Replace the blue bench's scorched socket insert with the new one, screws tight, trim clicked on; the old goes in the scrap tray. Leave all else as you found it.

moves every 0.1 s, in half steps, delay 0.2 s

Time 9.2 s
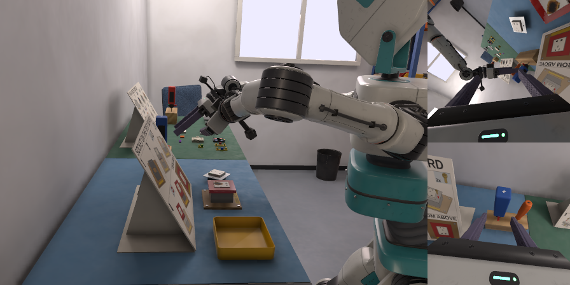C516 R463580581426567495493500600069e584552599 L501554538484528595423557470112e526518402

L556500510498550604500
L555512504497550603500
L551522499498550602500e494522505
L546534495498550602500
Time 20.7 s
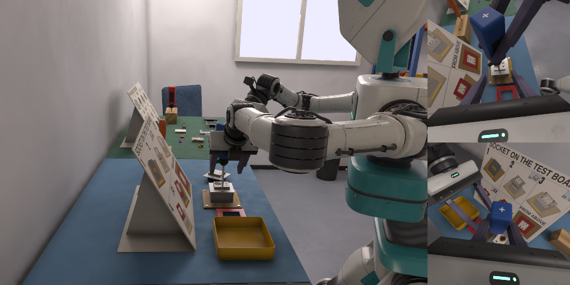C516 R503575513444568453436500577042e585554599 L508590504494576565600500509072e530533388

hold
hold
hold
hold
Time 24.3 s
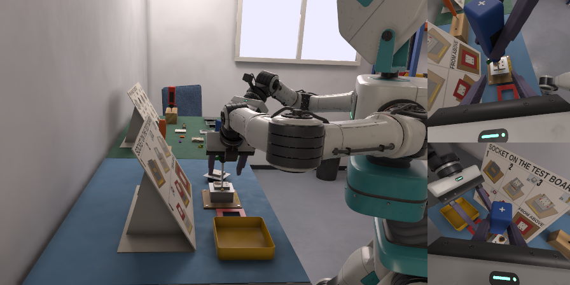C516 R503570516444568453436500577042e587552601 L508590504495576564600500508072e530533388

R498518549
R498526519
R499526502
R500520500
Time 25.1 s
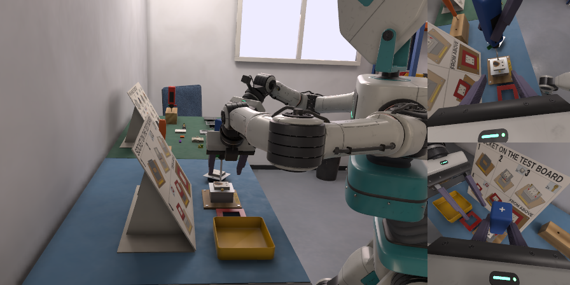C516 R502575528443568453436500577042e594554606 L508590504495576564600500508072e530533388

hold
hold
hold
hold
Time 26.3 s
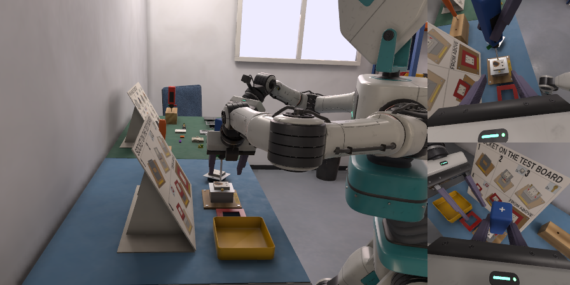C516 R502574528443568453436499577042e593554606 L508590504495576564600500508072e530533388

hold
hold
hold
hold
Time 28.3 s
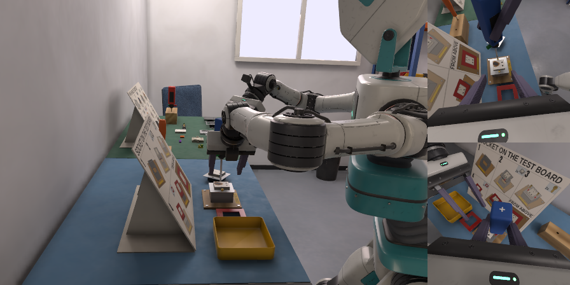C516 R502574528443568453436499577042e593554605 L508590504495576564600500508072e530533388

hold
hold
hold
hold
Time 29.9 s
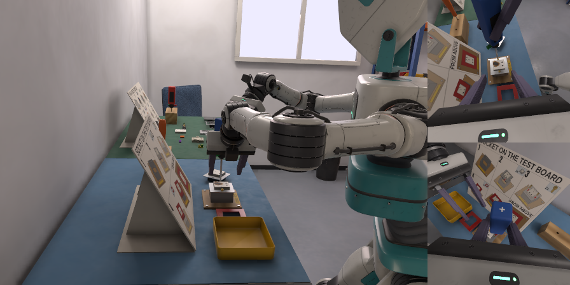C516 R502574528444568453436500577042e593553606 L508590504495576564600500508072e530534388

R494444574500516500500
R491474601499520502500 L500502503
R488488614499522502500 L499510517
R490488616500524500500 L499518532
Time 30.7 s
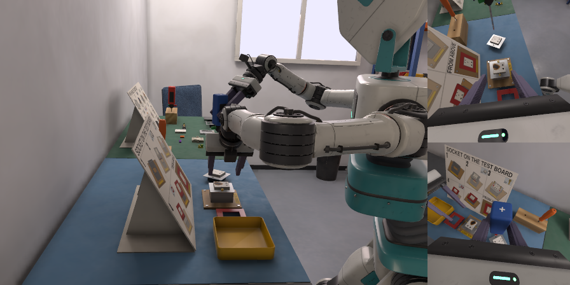C516 R499559565433568469458500591042e606546614 L507594511495577564600500508072e526535396

R492490592500518500500 L496524545
R495492566502514501500 L496520535
R498494536502510501500 L498510519
hold
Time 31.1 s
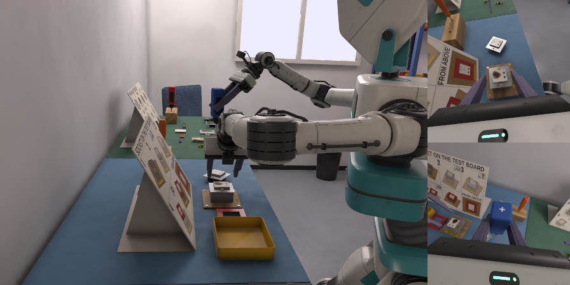C516 R497557587429568479472500596042e610545616 L506600522495577564600499508072e522537406

R501498498500500500500 L500500500
R501500498 L500500500
Le499492502
hold
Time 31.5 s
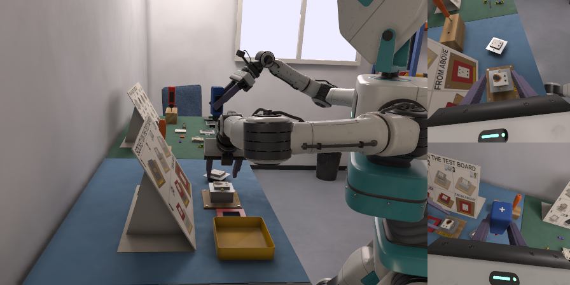C516 R496556589429568481475500597042e610545616 L506600523495576564600500508072e522538406

hold
hold
hold
hold
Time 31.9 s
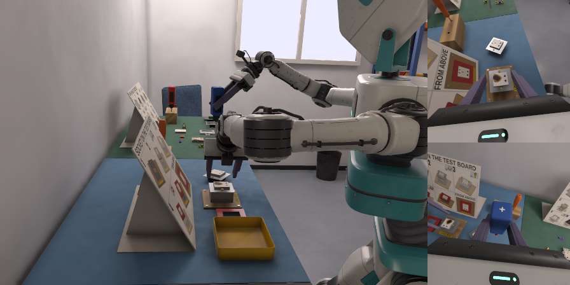C516 R496557589429568481474500597042e610545616 L506600523495577564600500508072e522537407

L503498500
hold
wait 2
L501518506
L500534510
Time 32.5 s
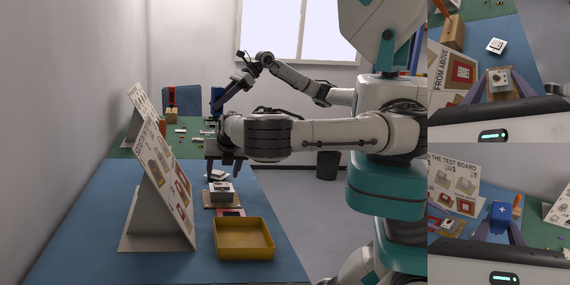C516 R497557589429568481474500597042e610545616 L506600523495577564600500508072e522536407

L500536510
L500528507
L502522504
L500516500499500502460
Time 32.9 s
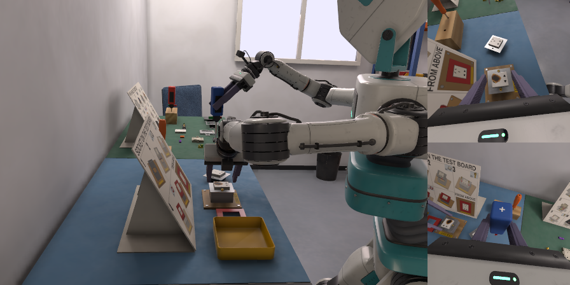C516 R496557589429568481474500597042e610545616 L506606525495577564600500508072e521540409

L498510499499500502460
L500506500500500500460
L500502500500500500460
L498502499500498500460
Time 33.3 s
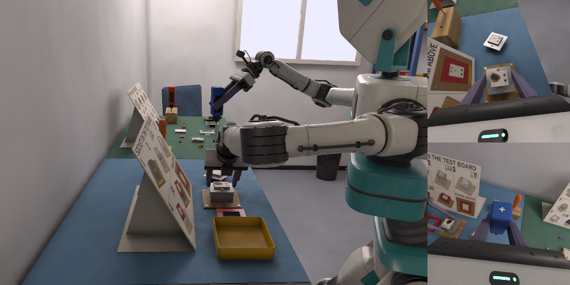C516 R497556589429568481474500597042e610545616 L506609525495577564600500508060e521541410

L498502499500498500490
L501502498500500500490
L501502498500500500490
hold
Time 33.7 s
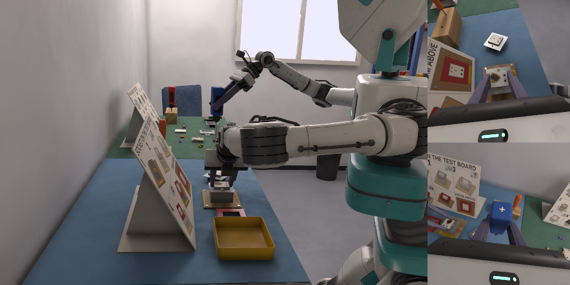C516 R497557589429568481474500597042e610545616 L506609525494576564600500509049e521541410

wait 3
L500486500
L500468497
L504444485500498500500
L507434468500496500500
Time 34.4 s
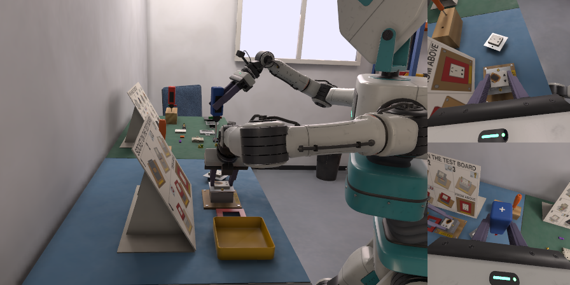C516 R496557589429568481474500597042e610545616 L506606525494576564600500509049e521540409

L513452434500490500500
L519484406500486500500e538482411
Re503494502 L520500395500484500500
L520500392500484500500
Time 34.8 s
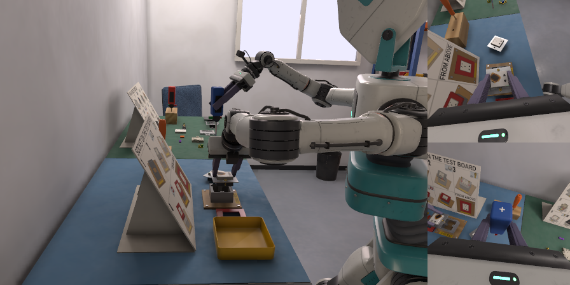C516 R497557590429568481474500597042e610545616 L509597512489576564599501516049e526534395

L521500390500484500500
L522504391500484497500
L521504393500484497500
L521502393498484499500
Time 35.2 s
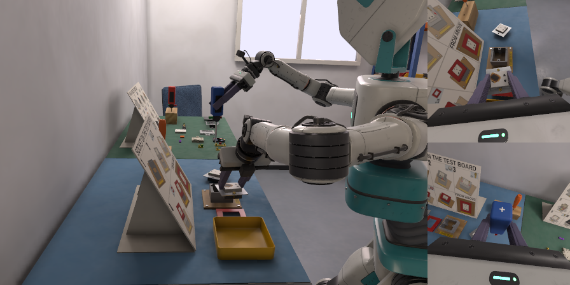C516 R496557589429568481474500597042e611544616 L513597488481576562596500529049e542535374

L520502392500484500500
L519506399500486500500
L515520428500490500500
L508534460498494499500
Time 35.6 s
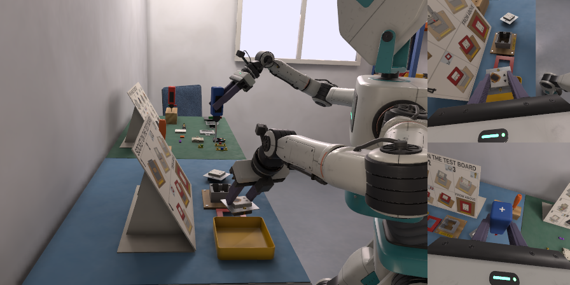C516 R497557589429567481474500597042e611544616 L518598465474576560592500540049e566538357

L502526484
R500498500 L501510496
hold
hold
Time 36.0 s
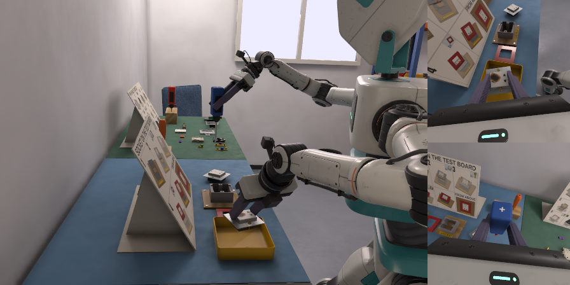C516 R496556589429568481474500597042e611544616 L519603460473576559591500542049e572539355

L500520500
L500540500
L500544500
L500536500
L501528498
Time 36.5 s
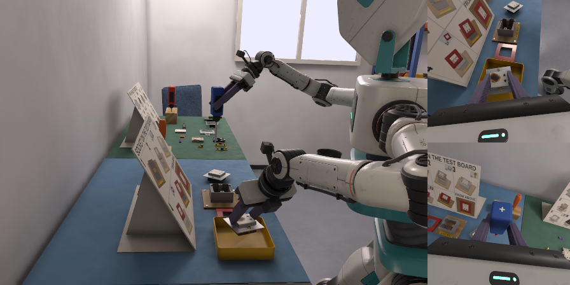C516 R496556589429568481474500597042e611544616 L518608460473576559591500542049e570539356

L501520498500500500517
L500510500
L500504500
hold
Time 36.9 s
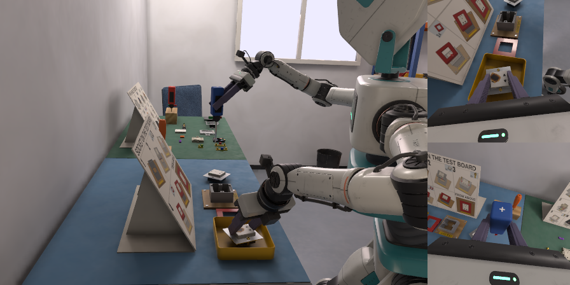C516 R496556589429568481474500597042e611544616 L518614460473576559591500542049e568539357

hold
hold
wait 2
L500472500
L500444507
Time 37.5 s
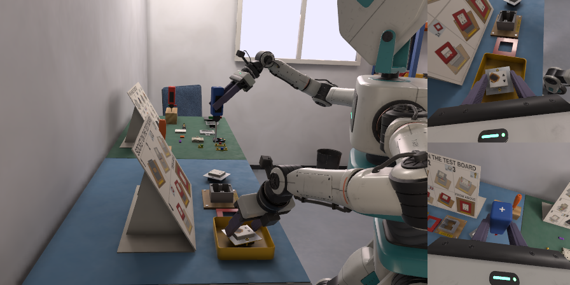C516 R496557589429568481474500597042e611544616 L518614460473576559591500542066e568539357

L491440541499496502500
L482452577500492500506
Re500502500 L475468599500492500500e383488564
L473482605500490500500e377486582
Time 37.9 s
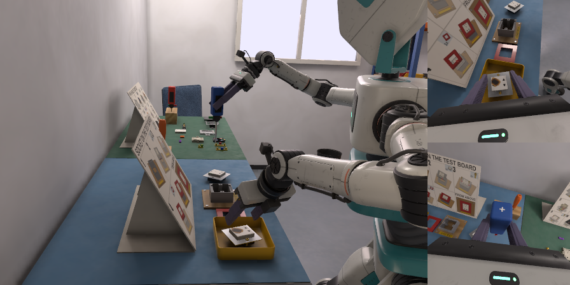C516 R497556589429568481474500597042e611544616 L517604466471577558590500544066e560539360

L474488606502488501500e387488595
L476490607502488501500
L475490609502486501500
L476494607500482500500
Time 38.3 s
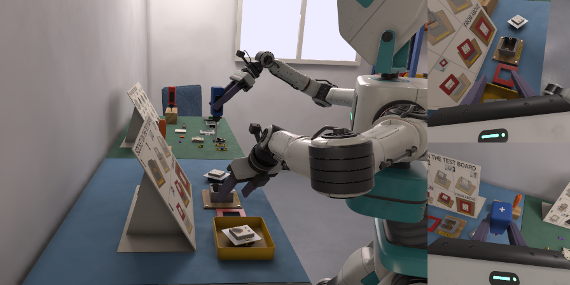C516 R496557589429568481475500597042e610544616 L511600489467577555586500551072e535536381

L474498606500476500500e436504630
L474500606502470501500e449506640
L477500606502468501500e464506646
L477502606500468500500
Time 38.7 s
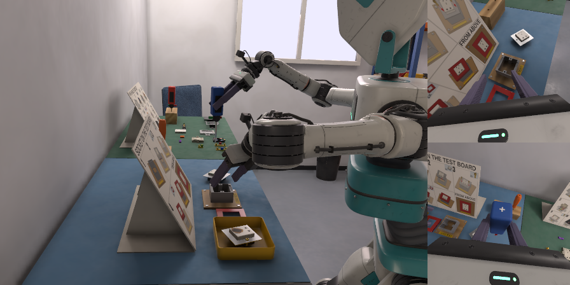C516 R496556589429568481474500597042e610544616 L506599512459577549577500563072e521537410

L477502606500468500500
L478504604502470501500
L485508602502470501500
L492512600502474501500
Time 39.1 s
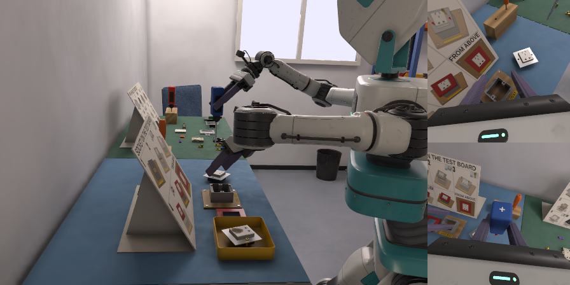C516 R496557589429568481474500597042e610544616 L501599536449577538560500580072e520539441

L505518592500484500500
L514524584
L518526572
L516524558502502501500
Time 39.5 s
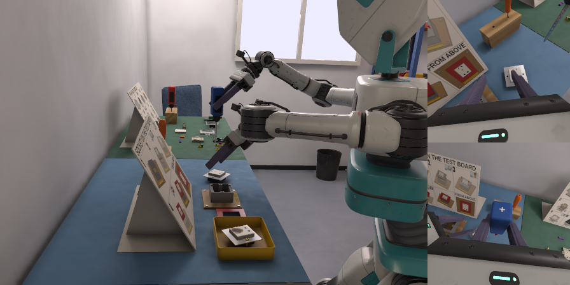C516 R496557590429568481474500597042e610544616 L500602557443577529547501588072e528543466

L509514532
hold
hold
hold
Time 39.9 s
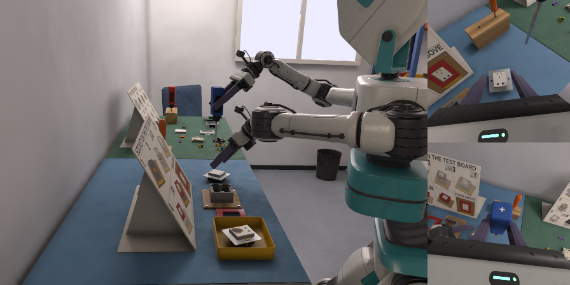C516 R497557589429568481474500597042e610544616 L503606567443577530547500588072e533545473

L500500500
hold
L496508502
L492520504
L489528504
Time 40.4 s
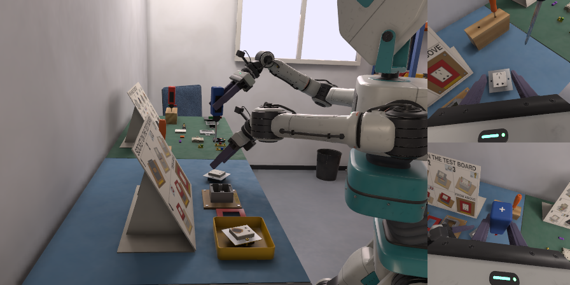C516 R496556589429568481474500597042e610544616 L503606567443577530547500588072e533546473

L492528504500502500500
L496524502
L499520502
L500516500500500500460
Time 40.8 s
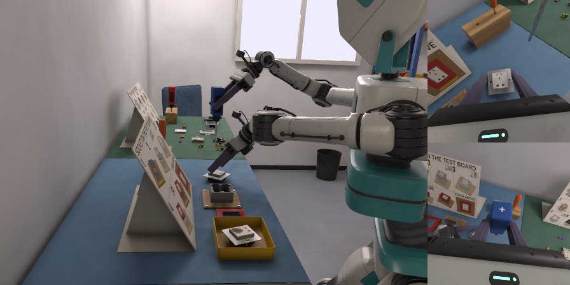C516 R496557589429568481474500597042e610544616 L501612568444577531548500588072e534549474

L503508500500500500460
L500502500500500500460
L500500500
hold
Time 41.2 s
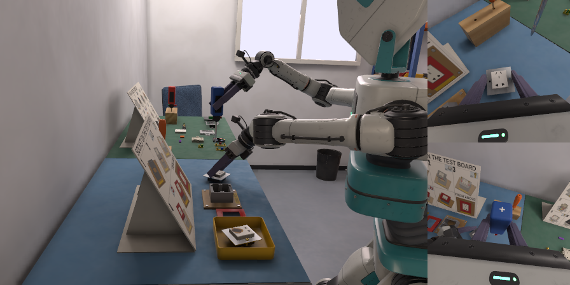C516 R496556589429568481474500597042e610544616 L501615568444577531548500588072e534550474

L500500500500500500460
L500500500502500501490
L500500500502500501490
L500500500500500500490
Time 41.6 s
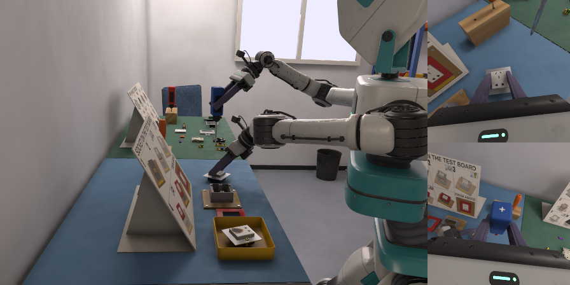C516 R496556589429568481474500597042e610544616 L501615568444577531548500588044e534550474

hold
hold
hold
hold
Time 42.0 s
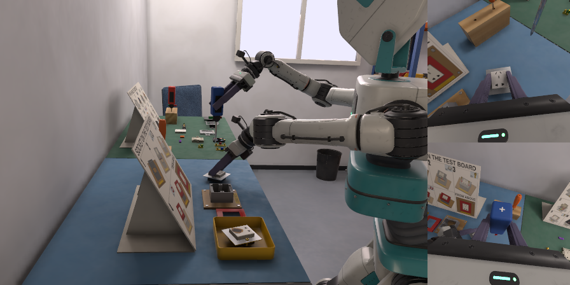C516 R496557589429568481474500597042e610544616 L501615568444577531548500588044e534550474

L500478493e492482494
L501456486e484468485
L501434468
L503428450500496500500
L504444435500482500500
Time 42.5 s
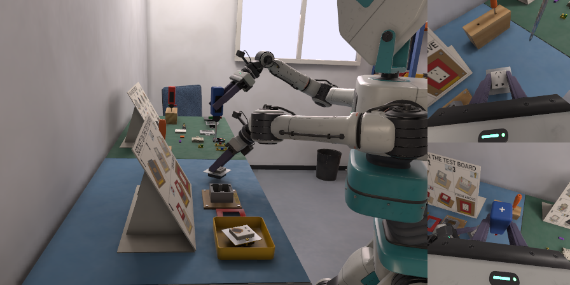C516 R497557590429568481474500597042e610544616 L501607565443576531548500588044e531544470

L503472424498468499500
L503490417498462499500
L505498411500460500500
L506500409500460500500
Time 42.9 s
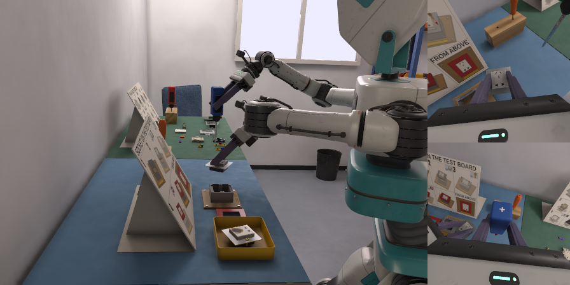C516 R496557590429568481474500597042e610544616 L502599549439577520531500595044e526540463

L506502409497460500500
L505502414497460500500
L505504421498464499500e494494485
L503516447498476499500e496484492
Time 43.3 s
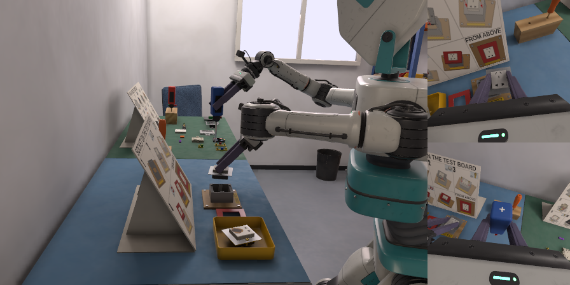C516 R496557589429568481474500597042e610544616 L504599530435576502503500600044e524541458

L504524475e500494500
L503518492e500500500
L501506498
hold
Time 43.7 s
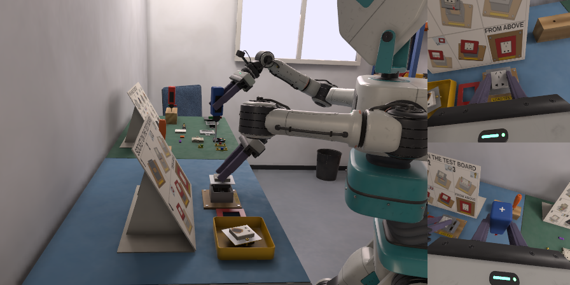C516 R496556590429568481474500597042e610544616 L504602523436576495492500600044e524539456

hold
L497506500
L497516500
L498522499
L500524500
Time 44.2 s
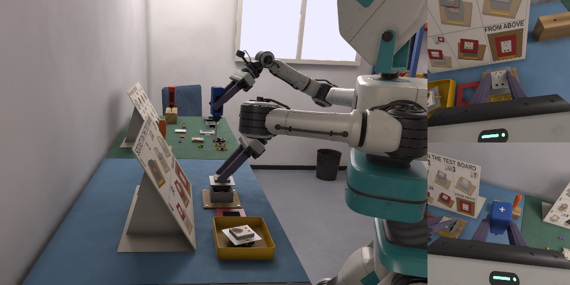C516 R496556589429568481474500597042e610544616 L504604523436577495492500600044e524540456

L498522499
L497518500
L498508499
L498504499500500500500
